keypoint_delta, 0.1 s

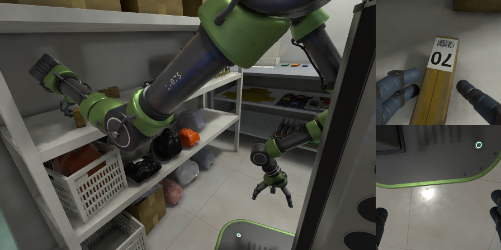R 335 668 624, 0 100 0, -91 0 40, 126, tips 0 -75 146, 12 74 147, -12 74 147. L -449 241 711, -45 74 49, 84 18 51, 46, tips 0 32 146, 12 -31 147, -12 -31 147. Base. Camera 1114, -2 41 91, 100 6 0

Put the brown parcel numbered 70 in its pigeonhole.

R500500500 L500500500495499497505501503t500495500i500505500m500506500 B500500500
